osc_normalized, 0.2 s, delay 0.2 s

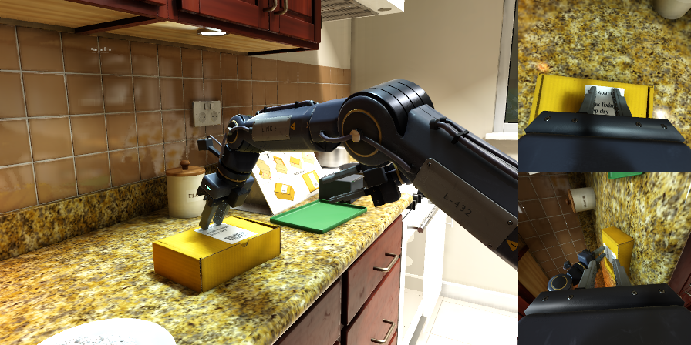R 509 -108 154, 92 16 -36, -38 4 -93, 30. L 742 -5 81, 51 -6 -86, -12 -99 0, 30. Base. Camera 206 634 341, 53 -83 -19, -84 -54 -2

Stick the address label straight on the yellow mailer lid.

[0.001, -0.001, -0.001, 0.000, 0.000, 0.000, 0.45, -0.070, 0.080, 0.187, 0.007, 0.016, -0.014, 0.45, 0.000, 0.000, 0.000]
